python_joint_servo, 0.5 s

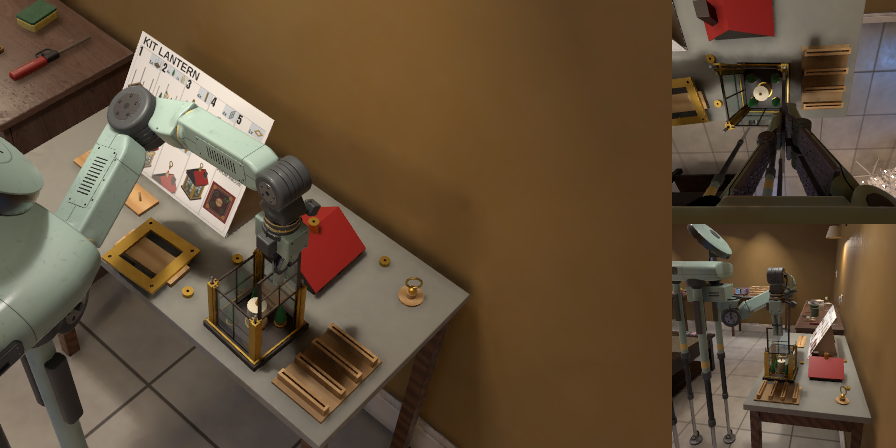R joints -15 113 68 110 62 102 -91, 512 -294 250, 3 1 -100, -19 -98 -1, 2. Torso joints 616. Base. Camera -303 -812 1504, 59 30 -75, 54 -84 8
arm.servo_j([-0.259, 1.972, 1.180, 1.916, 1.084, 1.783, -1.589])
arm.gripper.move(0.002)
torso.move(0.616)
base.move(0.000, 0.000, 0.000)

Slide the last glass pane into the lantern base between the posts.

arm.servo_j([-0.264, 1.878, 1.270, 1.984, 1.166, 1.719, -1.601])
arm.gripper.move(0.000)
torso.move(0.617)
